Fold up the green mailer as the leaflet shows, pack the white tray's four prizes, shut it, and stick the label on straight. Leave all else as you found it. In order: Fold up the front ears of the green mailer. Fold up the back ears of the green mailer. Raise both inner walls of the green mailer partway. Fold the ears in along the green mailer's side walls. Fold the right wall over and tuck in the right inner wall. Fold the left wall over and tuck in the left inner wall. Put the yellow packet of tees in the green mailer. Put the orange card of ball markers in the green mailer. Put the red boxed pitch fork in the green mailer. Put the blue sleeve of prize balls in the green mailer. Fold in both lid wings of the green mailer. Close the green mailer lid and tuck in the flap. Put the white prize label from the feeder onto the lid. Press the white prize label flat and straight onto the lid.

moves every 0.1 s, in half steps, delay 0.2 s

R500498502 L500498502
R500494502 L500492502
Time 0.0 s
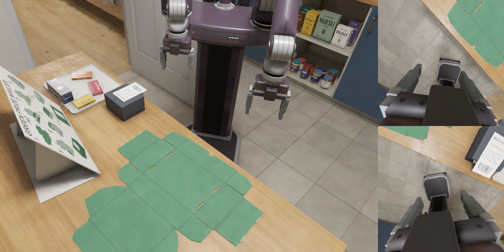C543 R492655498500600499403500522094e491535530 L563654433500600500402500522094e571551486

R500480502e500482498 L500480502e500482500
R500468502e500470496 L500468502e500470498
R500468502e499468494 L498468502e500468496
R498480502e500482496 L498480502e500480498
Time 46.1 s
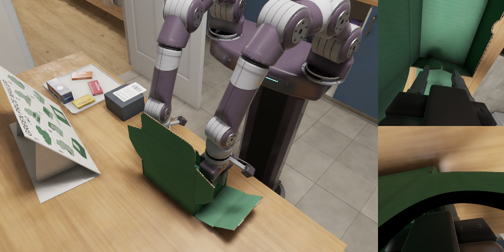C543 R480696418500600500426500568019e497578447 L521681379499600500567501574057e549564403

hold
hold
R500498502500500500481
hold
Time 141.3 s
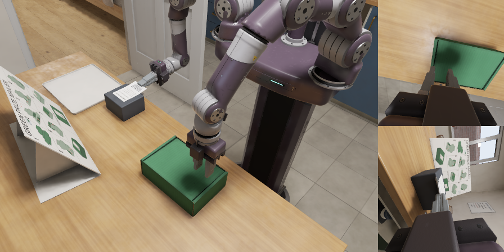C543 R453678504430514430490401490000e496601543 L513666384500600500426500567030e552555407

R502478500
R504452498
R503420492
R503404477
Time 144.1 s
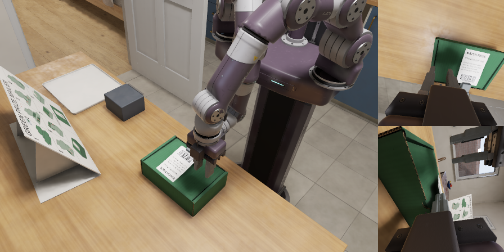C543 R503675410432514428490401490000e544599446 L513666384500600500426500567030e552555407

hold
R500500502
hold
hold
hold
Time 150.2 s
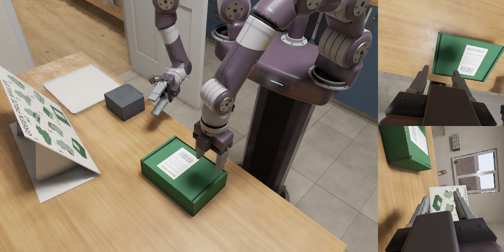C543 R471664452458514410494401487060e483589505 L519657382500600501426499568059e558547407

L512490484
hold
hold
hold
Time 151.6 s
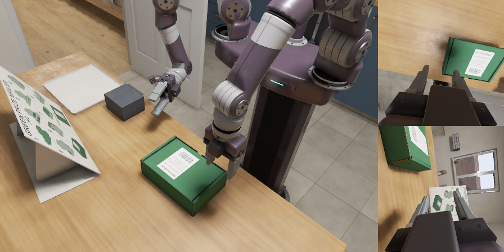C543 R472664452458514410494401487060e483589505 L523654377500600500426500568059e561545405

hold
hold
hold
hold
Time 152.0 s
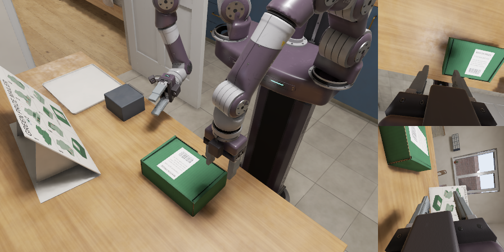C543 R471664452458514410494401487060e483589505 L523654377500600500426500568059e561545405

hold
hold
hold
hold
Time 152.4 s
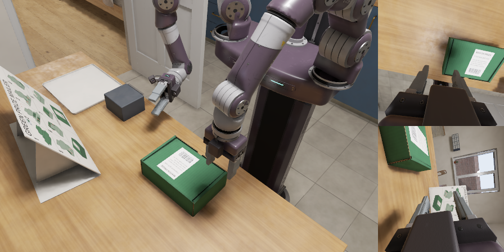C543 R471664452458514410494401487060e483589505 L523654377500600500426500568059e561545405

done
